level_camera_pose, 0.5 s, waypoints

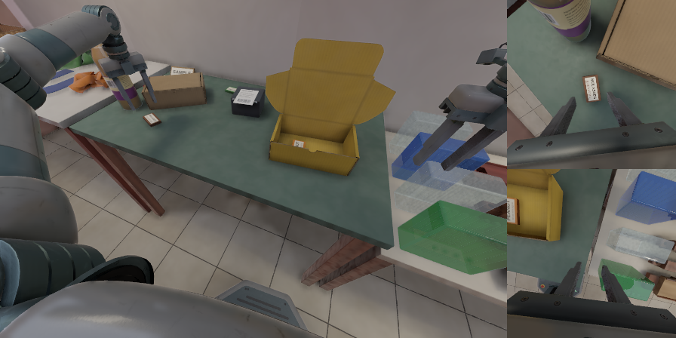R 427 309 287, 0 100 0, 96 0 -28, 49. L -448 374 675, 0 100 -1, 74 0 67, 76. Base. Head 17 49. Camera 464, 0 76 65, 100 0 0
R607577322500600500596500472049 L388594419500600499574500567076 B500500500 E500500

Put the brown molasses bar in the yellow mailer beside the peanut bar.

L388598419500600500573500568076
